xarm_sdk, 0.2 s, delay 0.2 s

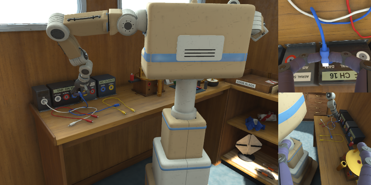R 319 -117 451, -26 86 -44, 93 34 11, 126, tips 0 -74 146, 0 74 147. L 298 547 81, 48 25 -84, -47 88 -1, 10, tips 0 14 130, 0 -13 130. Base. Camera -967 343 562, 93 -11 -35, -11 -99 2
right.set_servo_cartesian([318.6, -116.9, 451.1, 165.8, -63.1, 122.8])
right.set_gripper_position(850)
right.move_thumb(0.0, -74.4, 146.1)
right.move_index(0.0, 73.6, 146.7)
left.set_servo_cartesian([297.6, 547.3, 80.8, -179.6, 32.9, -151.9])
left.set_gripper_position(71)
left.move_thumb(0.0, 14.2, 129.6)
left.move_index(0.0, -12.8, 130.2)
base.move(0.0, 0.0, 0.0)

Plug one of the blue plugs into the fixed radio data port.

right.set_servo_cartesian([318.7, -116.8, 451.1, 165.8, -63.1, 122.8])
left.set_servo_cartesian([318.0, 567.3, 54.9, -180.0, 32.5, -149.2])
left.set_gripper_position(0)
left.move_thumb(0.0, 4.8, 124.3)
left.move_index(0.0, 2.9, 121.1)
